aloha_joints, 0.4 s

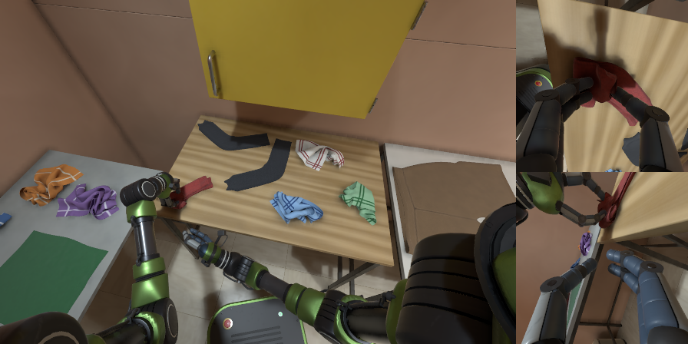R joints -49 -3 66 163 -56 -15, 423 194 805, 71 69 -14, 24 -43 -87, 14, tips 0 -16 146, 12 15 147, -12 16 146. L joints 9 4 102 26 -62 147, 583 248 819, 17 -6 -98, 92 -35 18, 26, tips 0 22 146, 12 -21 147, -12 -21 147. Torso joints 600. Base. Head -9 54. Camera 105 -10 1595, 57 -9 -81, -15 -99 0
[0.161, 0.070, 1.777, 0.445, -1.082, 2.568, 0.21, 0.000, 0.022, 0.146, 0.012, -0.021, 0.147, -0.012, -0.021, 0.147, -0.854, -0.054, 1.152, 2.851, -0.977, -0.265, 0.11, 0.000, -0.016, 0.146, 0.012, 0.015, 0.147, -0.012, 0.016, 0.146, 0.600, 0.000, 0.000, 0.000, -0.152, 0.951]

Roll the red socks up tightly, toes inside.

[0.149, 0.096, 1.750, 0.425, -1.100, 2.589, 0.29, 0.000, 0.026, 0.146, 0.012, -0.026, 0.147, -0.012, -0.026, 0.147, -0.854, -0.054, 1.152, 2.851, -0.977, -0.265, 0.11, 0.000, -0.016, 0.146, 0.012, 0.015, 0.147, -0.012, 0.015, 0.146, 0.600, 0.000, 0.000, 0.000, -0.152, 0.949]
